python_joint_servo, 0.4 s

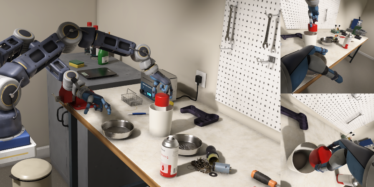R joints -28 63 -47 62 19 40 41, 904 -125 192, 0 0 -100, 74 -67 0, 41, tips 13 2 105, 12 75 105, 5 38 52, -8 37 46. L joints 54 81 66 122 -21 0 -6, 627 -40 132, -29 -80 -53, -94 34 0, 81, tips 13 11 103, 20 -89 104, 5 -90 105, -8 -34 55. Torso joints 680. Camera -98 -1566 836, 49 80 -34, 86 -51 4
right.servo_j([-0.483, 1.105, -0.828, 1.082, 0.337, 0.692, 0.717])
right.gripper.move(0.041)
right.move_thumb(0.013, 0.002, 0.105)
right.move_index(0.012, 0.075, 0.105)
right.move_middle(0.005, 0.038, 0.052)
right.move_ring(-0.008, 0.037, 0.046)
left.servo_j([0.941, 1.418, 1.152, 2.135, -0.365, 0.006, -0.098])
left.gripper.move(0.081)
left.move_thumb(0.013, 0.011, 0.103)
left.move_index(0.020, -0.089, 0.104)
left.move_middle(0.005, -0.090, 0.105)
left.move_ring(-0.008, -0.034, 0.055)
torso.move(0.680)

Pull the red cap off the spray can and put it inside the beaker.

right.servo_j([-0.489, 1.167, -0.860, 0.966, 0.333, 0.787, 0.819])
right.gripper.move(0.026)
right.move_thumb(0.014, 0.016, 0.104)
right.move_index(0.014, 0.060, 0.105)
right.move_ring(-0.008, 0.036, 0.047)
left.servo_j([1.232, 1.443, 1.173, 2.218, -0.413, 0.192, -0.174])
left.move_index(0.020, -0.090, 0.104)
